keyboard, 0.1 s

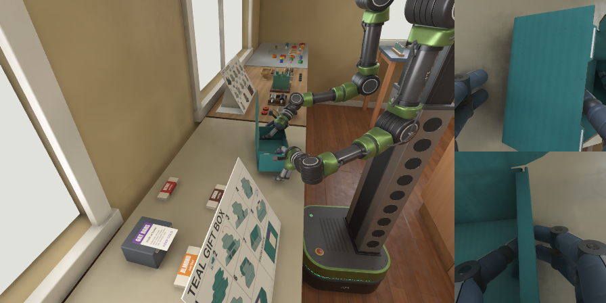R 176 678 1129, -69 72 5, 6 -1 100, 3, tips 0 -11 144, 12 10 145, -12 9 145. L 196 650 835, -33 74 59, 3 -62 79, 90, tips 0 55 145, 12 -52 147, -12 -53 147. Base. Camera 1554, -2 57 82, 100 3 0

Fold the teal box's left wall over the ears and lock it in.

R> x3 L> r1 w11 x1
